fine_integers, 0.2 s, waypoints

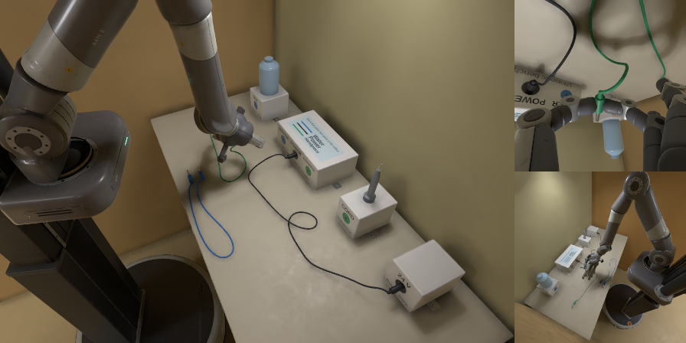R 467 266 116, 26 57 -78, -83 54 11, 6, tips 0 -17 158, 30 94 176, 0 13 160, -30 95 177. Base. Camera 441 -551 816, 5 69 -72, 99 -11 -3
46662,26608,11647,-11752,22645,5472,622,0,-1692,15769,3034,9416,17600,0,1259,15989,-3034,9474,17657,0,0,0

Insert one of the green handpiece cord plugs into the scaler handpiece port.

47557,22894,11409,-10134,23288,6784,0,0,474,14244,3034,9425,17593,0,-1954,13650,-3034,9409,17685,8,0,5
